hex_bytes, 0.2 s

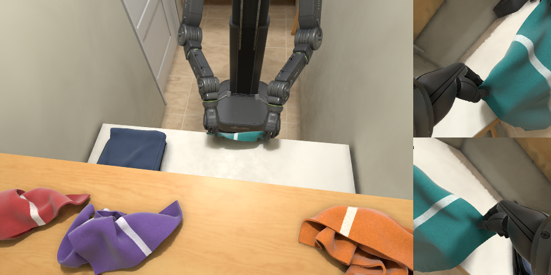R -39 890 494, 0 98 -18, 2 -18 -98, 0, tips 14 46 103, 13 55 105, 5 38 53, -8 36 47, -18 35 43. L 176 912 477, -4 98 -17, 23 18 96, 0, tips 14 -34 104, 18 -44 106, 4 -42 106, -10 -38 102, -23 -39 92. Base. Camera 977, -8 88 46, 100 9 0

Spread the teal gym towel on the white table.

7FE80A80B800800800FFF8008008008008008008008008008008008008008008007FF7F680B800800800FFF800800800800800800800800800800800800800800800955800800
